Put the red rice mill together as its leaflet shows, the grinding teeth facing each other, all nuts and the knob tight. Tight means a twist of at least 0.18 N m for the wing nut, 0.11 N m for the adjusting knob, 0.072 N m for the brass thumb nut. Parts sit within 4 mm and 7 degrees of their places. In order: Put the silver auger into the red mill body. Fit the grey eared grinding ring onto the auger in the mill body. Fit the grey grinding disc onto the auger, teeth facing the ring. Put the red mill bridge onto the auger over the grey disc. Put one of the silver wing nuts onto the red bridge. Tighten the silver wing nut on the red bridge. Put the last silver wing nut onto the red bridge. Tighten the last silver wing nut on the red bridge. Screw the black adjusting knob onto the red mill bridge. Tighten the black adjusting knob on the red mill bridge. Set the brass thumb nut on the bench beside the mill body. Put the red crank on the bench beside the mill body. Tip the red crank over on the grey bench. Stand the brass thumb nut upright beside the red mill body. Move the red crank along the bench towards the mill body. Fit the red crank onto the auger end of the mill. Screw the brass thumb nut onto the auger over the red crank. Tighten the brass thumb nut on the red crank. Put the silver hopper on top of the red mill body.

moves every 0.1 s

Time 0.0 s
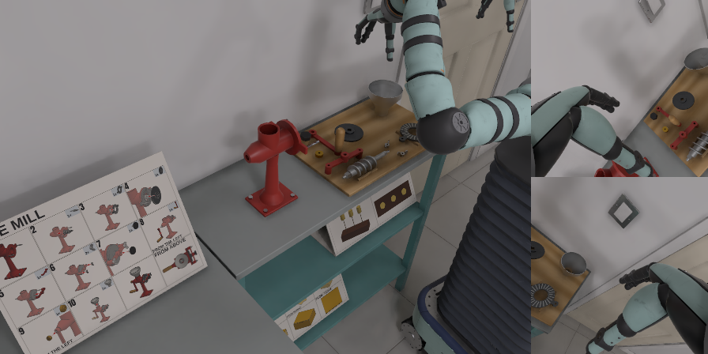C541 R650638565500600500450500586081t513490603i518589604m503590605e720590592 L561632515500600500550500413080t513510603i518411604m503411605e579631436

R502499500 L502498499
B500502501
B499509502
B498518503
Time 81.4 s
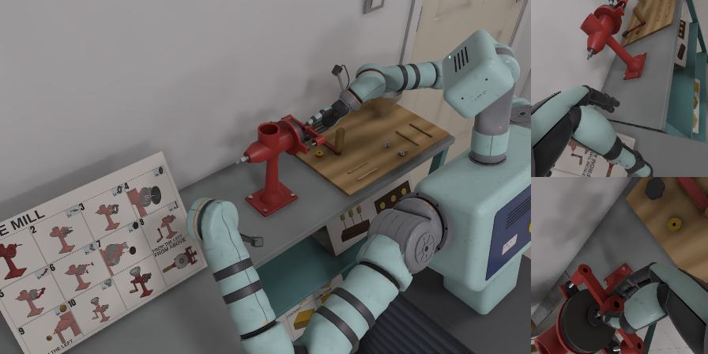C541 R527690519419502441487597521016t513524604i520553605m505552605e636675558 L479697424500600500498500400080t513510603i518411604m503411605e511694352

R497498496
R497498496
R498498496
R498498496
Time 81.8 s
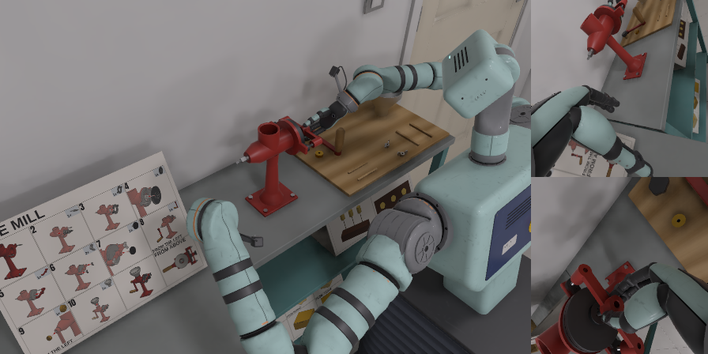C541 R525690517419502441487597521016t513524604i520553605m505552605e634675557 L479697424500600500498500400080t513510603i518411604m503411605e511694352

R497498496
R497498496
R497498496
R497498497
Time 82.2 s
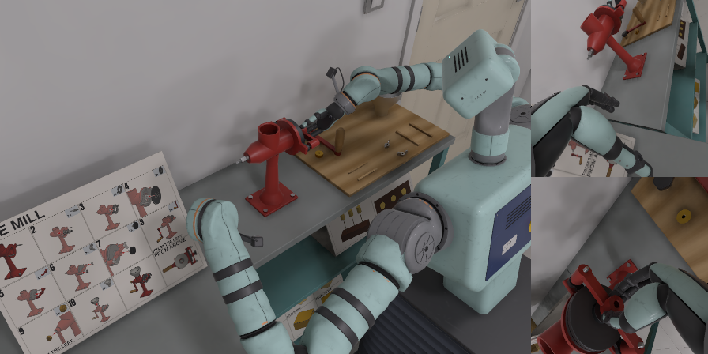C541 R523690516419502441487597521016t513524604i520553605m505552605e632675557 L479697424500600500498500400080t513510603i518411604m503411605e511694352

R498498497
R498498497
R499498497
hold
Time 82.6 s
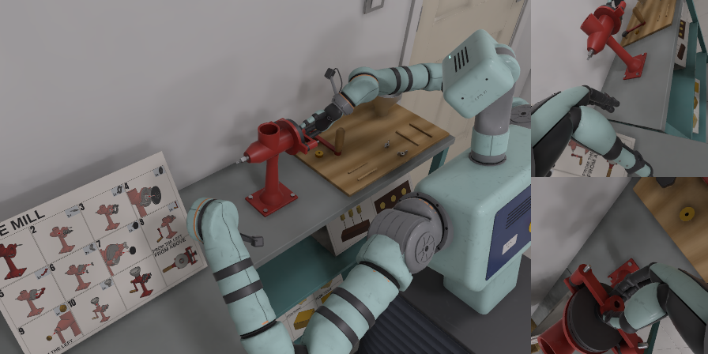C541 R522690515419502441487597521016t513524604i520553605m505553605e630675556 L479697424500600500498500400080t513510603i518411604m503411605e511694352

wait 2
Rt501510497i499494498m500495498
Rt500499500i500499500m500499500
Ri500501500m500501500
Rt500498500i500501500m500502500
Rt500498500i500502500m500502500
Rt500497500i500502500m500502500
Rt500495500i500507499m500507499
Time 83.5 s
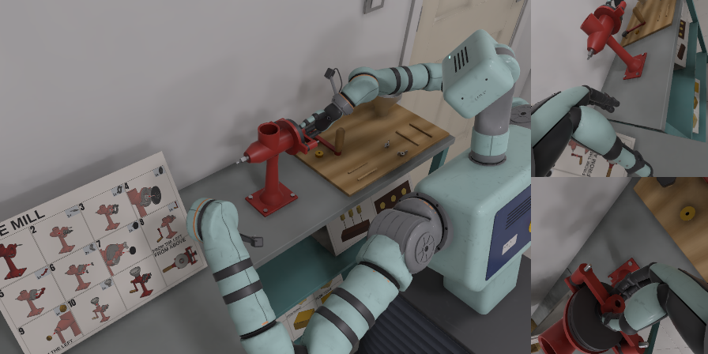C541 R521690515419502441487597521022t513521604i520556606m505556606e630675556 L479697424500600500498500400080t513510603i518411604m503411605e511694352

Rt500496500
Ri500504500m500504500
Rt500499500
R501499500
hold
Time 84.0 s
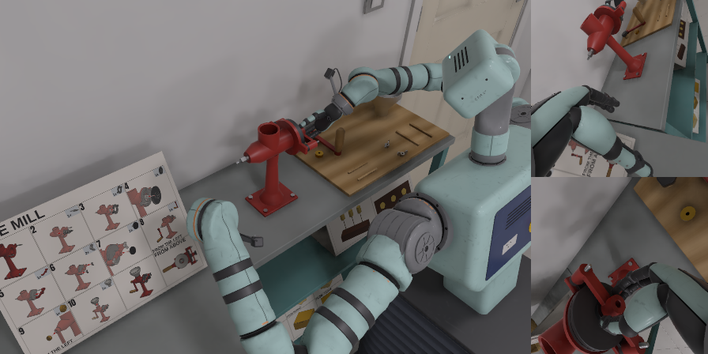C541 R521690515419502441487597521031t513517604i520561606m505561605e630675556 L479697424500600500498500400080t513510603i518411604m503411605e511694352

R504499502
R509498505
R515498509500501499500
R520498512500503496500
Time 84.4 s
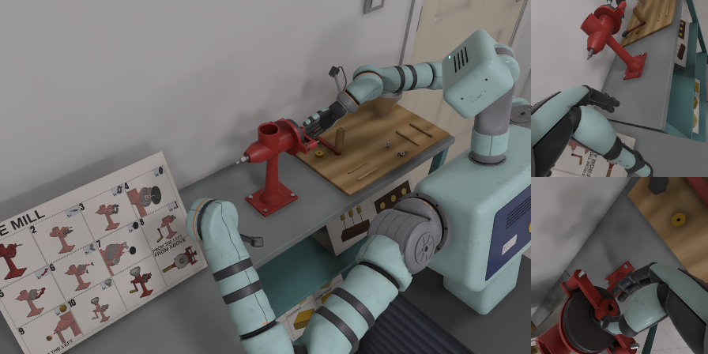C541 R525690517419502442488597521031t513517604i520561606m505561605e634675557 L479697424500600500498500400080t513510603i518411604m503411605e511694352

R521498512500505492500
R519499511499507488500
R518501509498509485500
R520502510499510484500
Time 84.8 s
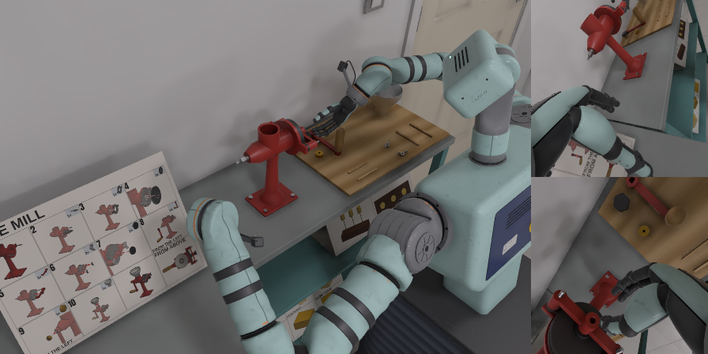C541 R534692523414518452510598519031t513517604i520561606m505561605e639668558 L479697424500600500498500400080t513510603i518411604m503411605e511694352

R522504511499510484500
R524506512499509484500
R526507513499509484500
R527508514499510484500
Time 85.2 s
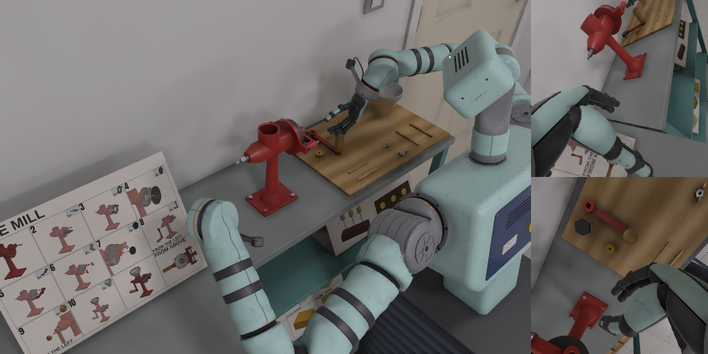C541 R544695529414538465535593514031t513517604i520561606m505561605e643662559 L479697424500600500498500400080t513510603i518411604m503411605e511694352

R527509514499510484500
R528509514499510484500
R529510514499510483500
R529510515499509483500
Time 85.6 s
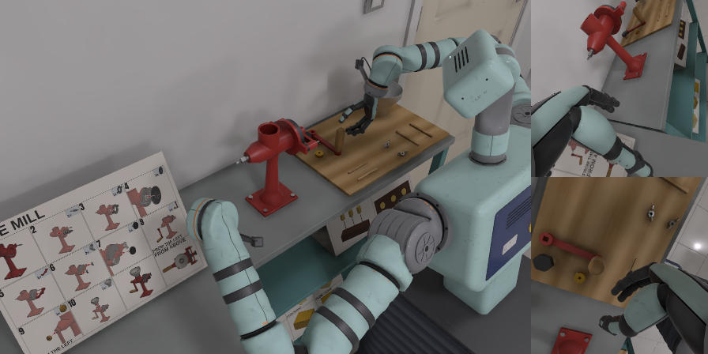C541 R557701536422558477558581505031t513517604i520561606m505561605e648657558 L479697424500600500498500400080t513510603i518411604m503411605e511694352

R529510515499509484500
R529511514499510484500
R529511514499510484500
R528511514499510484500
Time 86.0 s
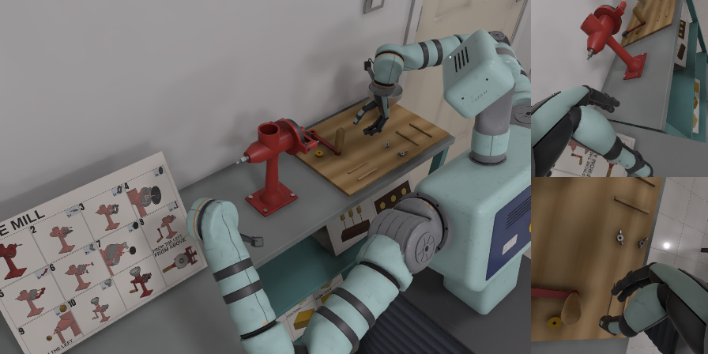C541 R569707543435574486576565494031t513517604i520561606m505561605e651654558 L479697424500600500498500400080t513510603i518411604m503411605e511694352

R527511514500510483500
R526511513500510483500
R524510512499510484500
R523510512499510484500
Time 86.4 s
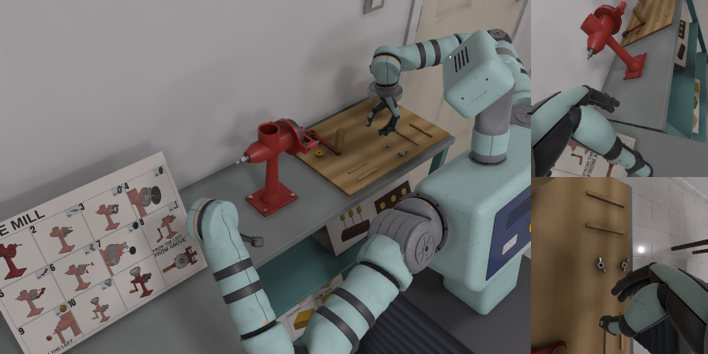C541 R581712549453588494587545480031t513517604i520561606m505561605e652653558 L479697424500600500498500400080t513510603i518411604m503411605e511694352

R521510511500510484500
R519510509500510484500
R517510508500510484500
R514510507500510484500
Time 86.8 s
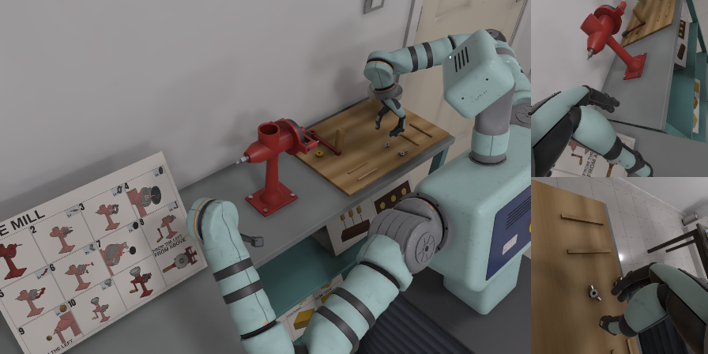C541 R589718553475597499591523466031t513517604i520561606m505561605e648652558 L479697424500600500498500400080t513510603i518411604m503411605e511694352

R511509505500510484500
R508509504499510485500
R505508503500509487500
R503506501500507490500
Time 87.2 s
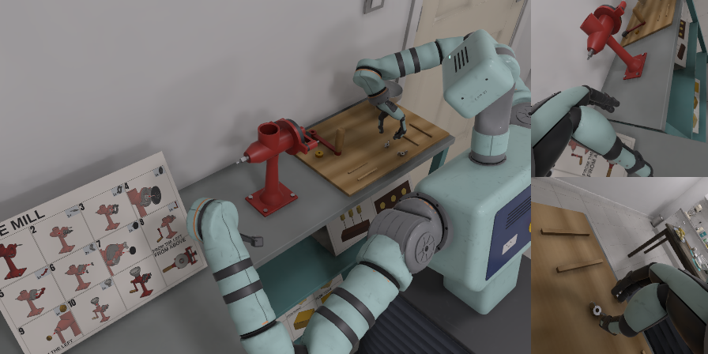C541 R592722555495600500589505454031t513517604i520561606m505561605e641654558 L479697424500600500498500400080t513510603i518411604m503411605e511694352

R502503500500504494500
hold
hold
R502506499t500502500i500498500m500499500
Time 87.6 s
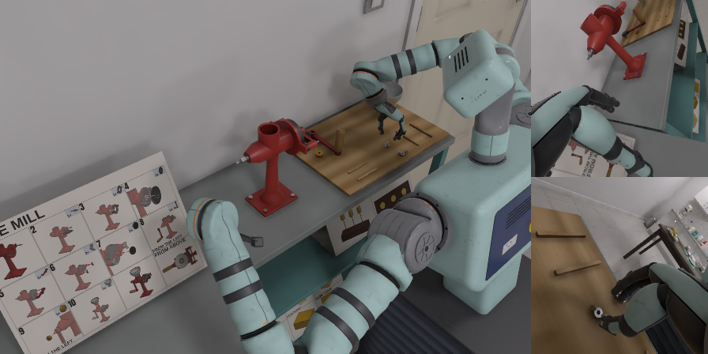C541 R593723555500600500587500451031t513517604i520561606m505561605e638655557 L479697424500600500498500400080t513510603i518411604m503411605e511694352

R501513499t500504500i500497500m500498500
R501516500t500501500i500499500m500499500
R501515500
R501511500t500499500
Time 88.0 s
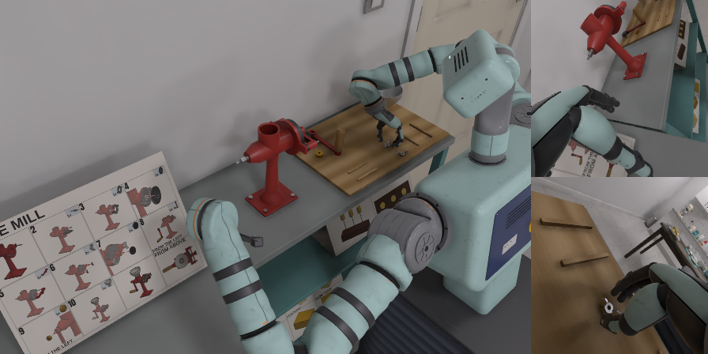C541 R592730555500600500587500451028t513519604i520560606m505560605e637659558 L479697424500600500498500400080t513510603i518411604m503411605e511694352

R502508500
hold
hold
hold
Rt500504500i500494500m500495500
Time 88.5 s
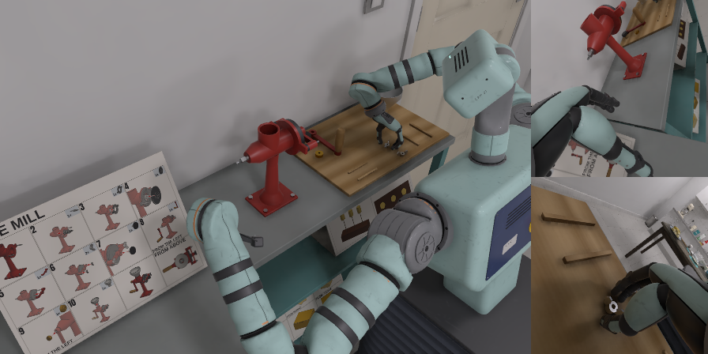C541 R593732555500600500587500451028t513519604i520560606m505560605e637660558 L479697424500600500498500400080t513510603i518411604m503411605e511694352

hold
Rt500504500i500494500m500495500
Rt500504500i500494500m500495500
Ri500494500m500495500
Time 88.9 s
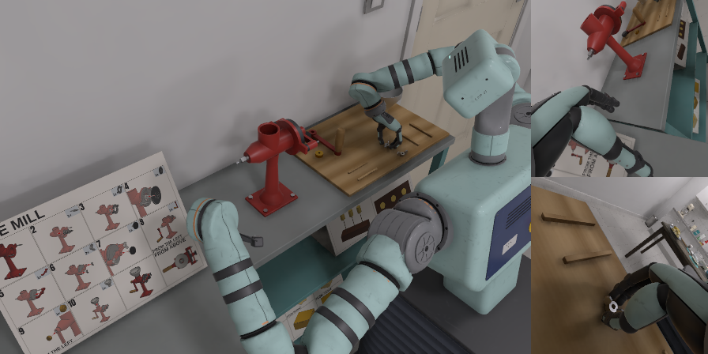C541 R593732555500600500587500451017t513524604i520552606m505553605e637660558 L479697424500600500498500400080t513510603i518411604m503411605e511694352

Rt500503500i500494500m500495500
Rt500503501i500493500m500495500
Rt500504500i500493500m500495500
Rt500505500i500493499m500495500
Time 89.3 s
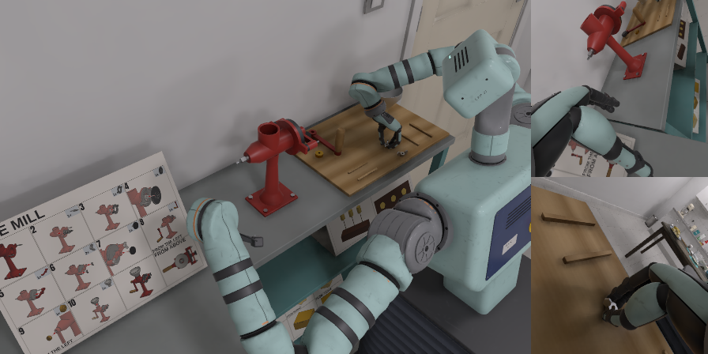C541 R593732555500600500587500451008t513526605i520546606m505548606e637660558 L479697424500600500498500400080t513510603i518411604m503411605e511694352

Rt500503499i500497499m500499499
Rt500507498i499497498m500497498
Rt501511496i498497498m500496497
Rt501511496i498496498
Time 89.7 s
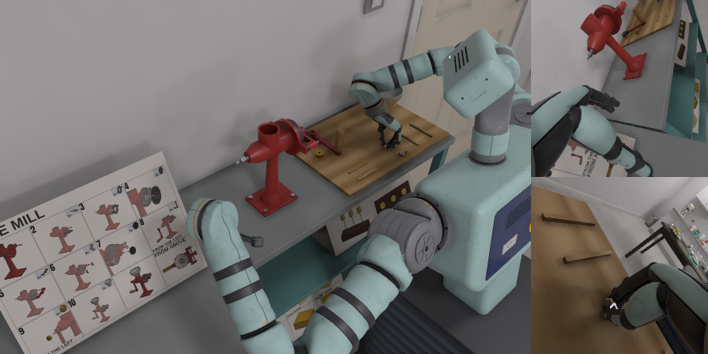C541 R593732555500600500587500451006t513528604i520544605m506548605e637660558 L479697424500600500498500400080t513510603i518411604m503411605e511694352

Rt501511497i499495499m499494498
Ri499494498m499493497
hold
hold
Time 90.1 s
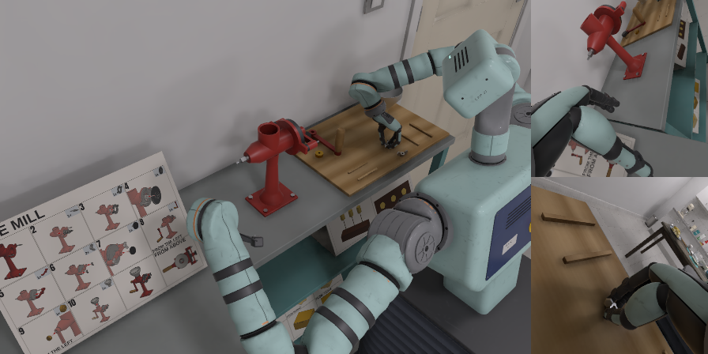C541 R593732555500600500587500451005t513528604i520543605m505548605e637660558 L479697424500600500498500400080t513510603i518411604m503411605e511694352

R501493499t501511496i499496498
R501487499500500501500
R501484500499498505500
R500485500499495509500
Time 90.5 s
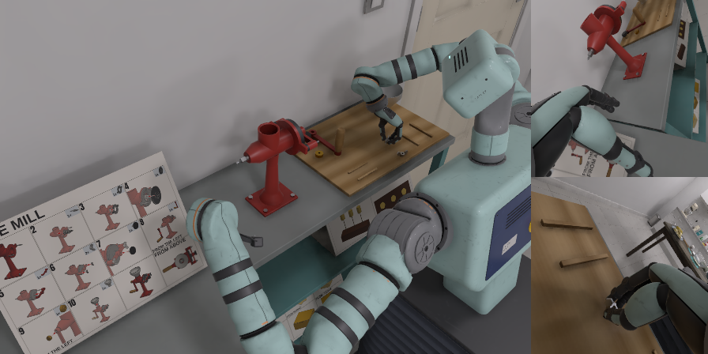C541 R592727555495600499588504453005t513528604i521544605m505548605e639658558 L479697424500600500498500400080t513510603i518411604m503411605e511694352

R497488499498494512500
R494491498497493514500
R491492497497492515500
R488491497497492516500
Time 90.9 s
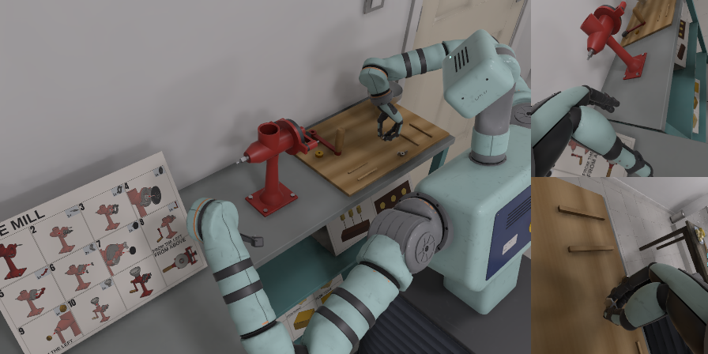C541 R588723554474596494590522463005t513528604i521544605m505548605e646656558 L479697424500600500498500400080t513510603i518411604m503411605e511694352

R484489496496492516500
R481487495497492516500
R478486494497493516500
R476486494497493516500
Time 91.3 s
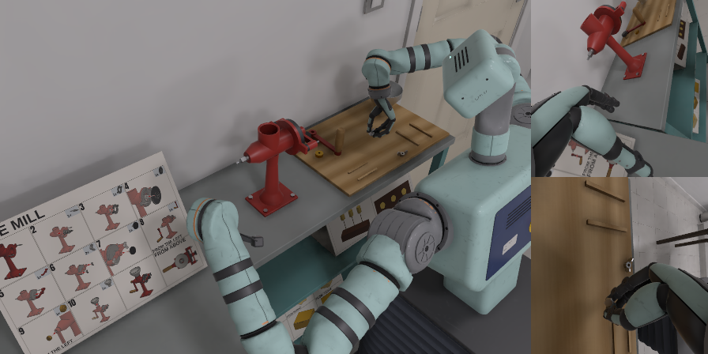C541 R578717551453587485586541472005t513528604i521544605m505548605e648657558 L479697424500600500498500400080t513510603i518411604m503411605e511694352

R474485494497492516500
R472484493497492517500
R470483493496493517500
R470482493496493516500
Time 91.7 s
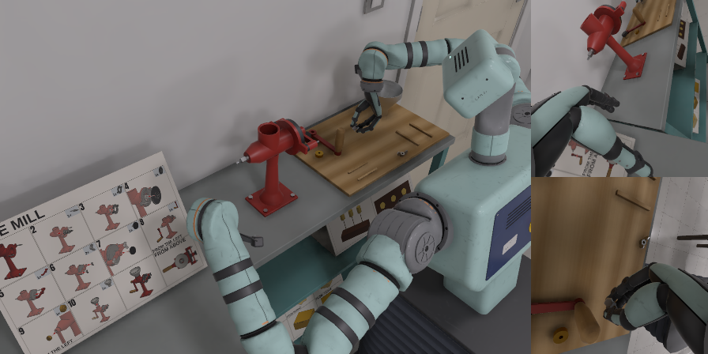C541 R564710548436573474577560479005t513528604i521544605m505548605e646659559 L479697424500600500498500400080t513510603i518411604m503411605e511694352

R469482492497492516500
R468482492497493517500
R467483491497493517500
R467483491497493517500
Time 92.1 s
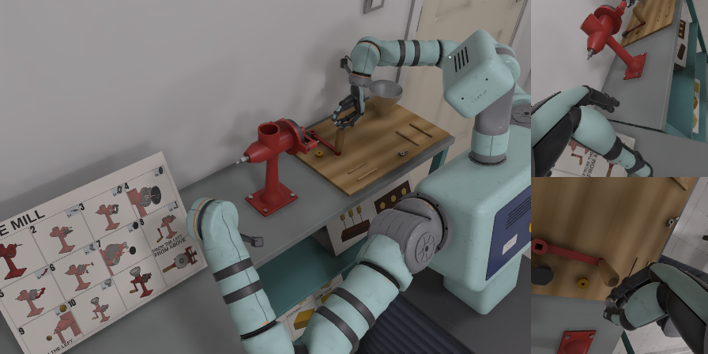C541 R548702544424554463563576484005t513528604i521544605m505548605e640661558 L479697424500600500498500400080t513510603i518411604m503411605e511694352

R468483491497493516500
R469484491497493516500
R470486490496493517500
R470487489496493517500
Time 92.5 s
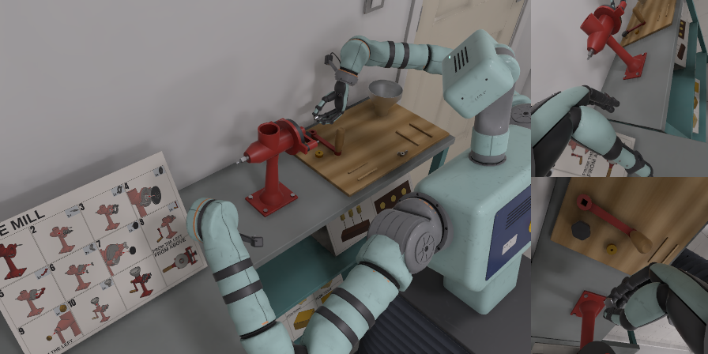C541 R534695539419533452544589486005t513528604i521544605m505548605e633666557 L479697424500600500498500400080t513510603i518411604m503411605e511694352

R472488489497493517500
R473490489497493517500t500511497
R475493488497493517500
R478495488497494516500
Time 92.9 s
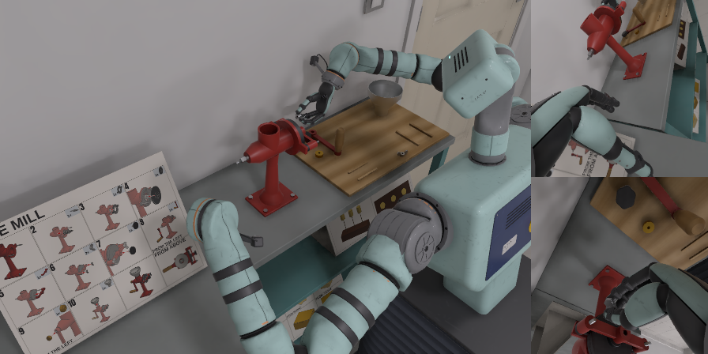C541 R523691534419513442526596485005t513528604i521544605m505548605e625672555 L479697424500600500498500400080t513510603i518411604m503411605e511694352

R484497490497495513500
R491498493498497509500
R497499496
hold
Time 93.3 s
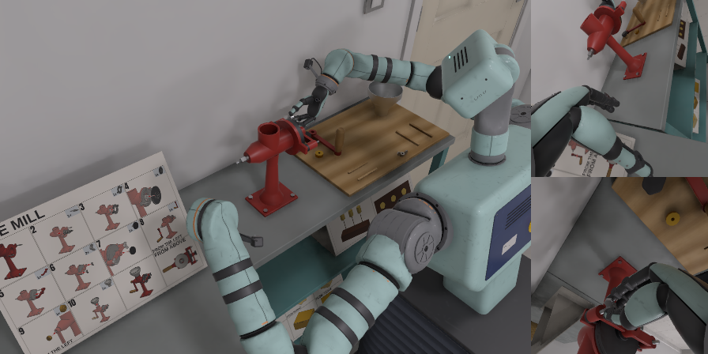C541 R517690531421500438513598484005t513528604i520543605m505548605e622677553 L479697424500600500498500400080t513510603i518411604m503411605e511694352

R501498499500500501500
R501498500
hold
hold
R500499499500497500500
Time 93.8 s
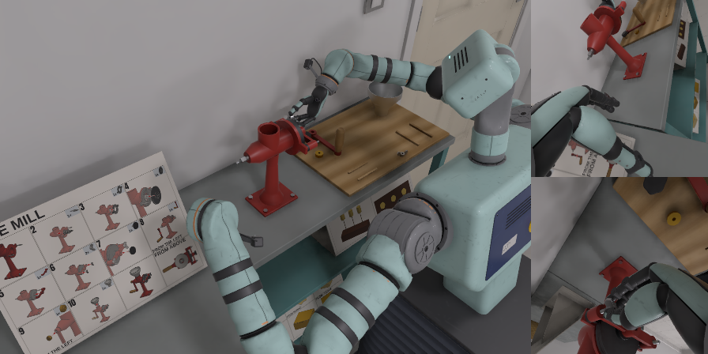C541 R517690531421500438513598484005t513528604i520543605m505548605e622677553 L479697424500600500498500400080t513510603i518411604m503411605e511694352

R498500498500495499500
R497499498500496499500
R498499498500498500500
R498499497
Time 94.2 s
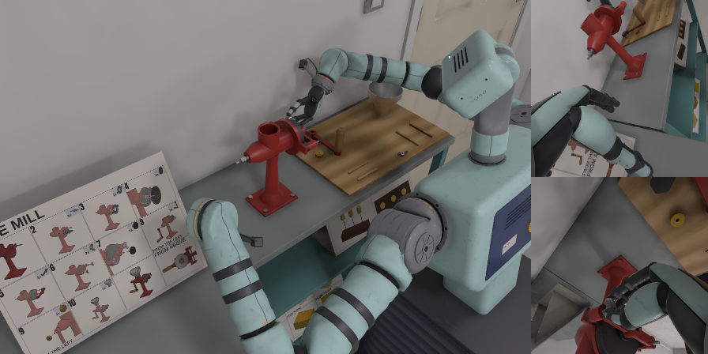C541 R516691530425501434515598484005t513528604i520543605m505548605e618676552 L479697424500600500498500400080t513510603i518411604m503411605e511694352

R499499497
R499498497
R498498497m500493496
R498498497
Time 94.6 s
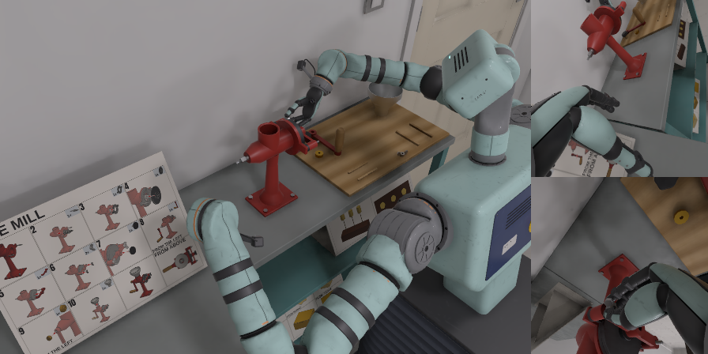C541 R514691529425500434514598485005t513528604i520543605m505548605e617676551 L479697424500600500498500400080t513510603i518411604m503411605e511694352

R499499497
R500499498
hold
hold
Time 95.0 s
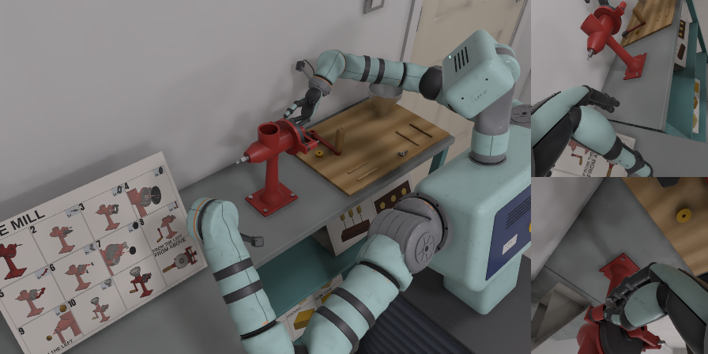C541 R513691529425500434514598484005t513528604i520543605m506547605e616676551 L479697424500600500498500400080t513510603i518411604m503411605e511694352

hold
R501498500t500506499i499499500m499496499
R502498501t500501500i500501500m500500501
R501498501500501500500t500499500m500501500
R501499501t500498499i500501499m500501499
R501499501500501501500t500497500i500502500m500502499
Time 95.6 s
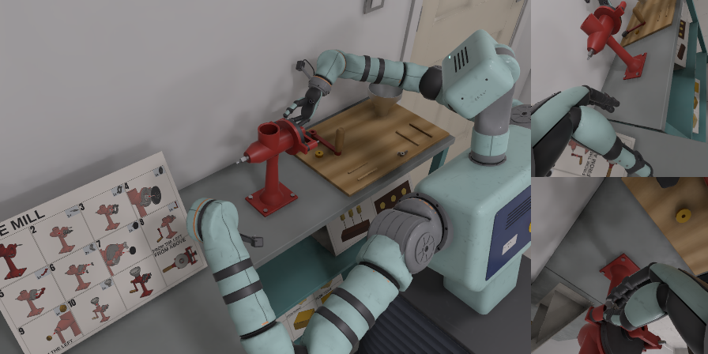C541 R513691529425501434514598484008t513526605i520544605m506550605e617676551 L479697424500600500498500400080t513510603i518411604m503411605e511694352

R501500501t500497500i500503500m500502499
R502500500500502500500t500492500i500513501m500509500
R502501500t500488500i500515500m500514500
R502501500500501500500t500484500i500519500m500517500
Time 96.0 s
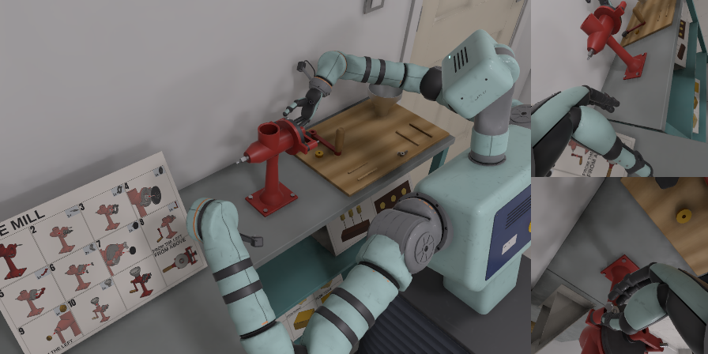C541 R513692529423500436514598484023t513519605i520554605m506557605e617677551 L479697424500600500498500400080t513510603i518411604m503411605e511694352

R501502499500501500500t500486500i500517500m500515500
R502502499t500492500m500509500
R502502499500501501500
R502503499
